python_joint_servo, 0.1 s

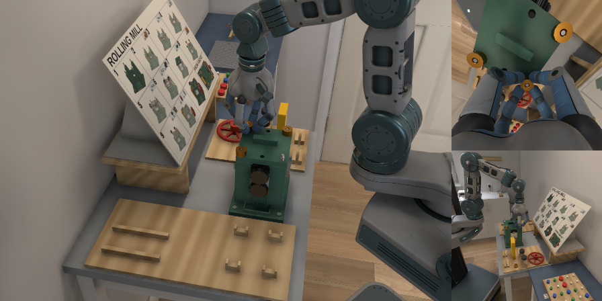R joints -38 20 4 117 0 59 -6, 495 198 171, 0 0 -100, 92 40 0, 19, tips 0 -18 157, 19 0 157, 0 20 157, -19 0 157. Torso joints 590. Base. Camera -187 835 849, 60 -49 -63, -64 -77 0
arm.servo_j([-0.660, 0.356, 0.074, 2.043, -0.002, 1.024, -0.106])
arm.gripper.move(0.019)
arm.move_thumb(0.000, -0.018, 0.157)
arm.move_index(0.019, 0.000, 0.157)
arm.move_middle(0.000, 0.020, 0.157)
arm.move_ring(-0.019, 0.000, 0.157)
torso.move(0.590)
base.move(0.000, 0.000, 0.000)

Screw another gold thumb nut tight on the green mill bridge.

arm.servo_j([-0.727, 0.455, 0.091, 2.023, -0.001, 1.028, 0.384])
arm.gripper.move(0.004)
arm.move_thumb(0.000, 0.000, 0.146)
arm.move_index(-0.008, 0.000, 0.140)
arm.move_middle(0.000, -0.008, 0.139)
arm.move_ring(0.010, 0.000, 0.140)
base.move(0.000, 0.000, -0.001)
